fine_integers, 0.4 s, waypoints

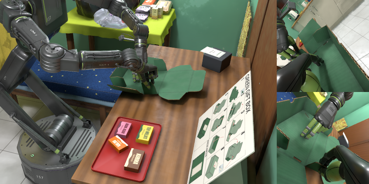R 615 -124 857, 32 0 -95, 14 99 5, 0, tips 14 41 124, 23 52 124, 6 54 125, -10 41 57, -22 41 52. L 525 18 816, 15 -1 -99, -9 100 -2, 92, tips 15 8 124, 25 -100 126, 6 -99 125, -10 -40 65, -21 -39 58. Base. Camera 871 -1246 1615, -22 79 -57, 96 28 2
61514,-12448,85729,2065,28107,402,0,1396,4140,12391,2342,5215,12438,585,5421,12453,-984,4120,5720,-2171,4078,5169,52514,1809,81588,-1302,29918,-209,9206,1501,758,12363,2480,-10016,12555,645,-9880,12524,-971,-4045,6469,-2137,-3939,5811,0,0,0

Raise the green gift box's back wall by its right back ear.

57640,-12355,85346,2182,27426,619,56,2087,7937,10113,1918,3507,11566,450,3373,11215,-985,4218,5622,-2150,4118,5122,52382,2372,79331,-1317,29951,20,8869,1533,503,12426,2362,-9833,12546,642,-9810,12534,-975,-4046,6447,-2086,-3946,5775,-8,-2,-1
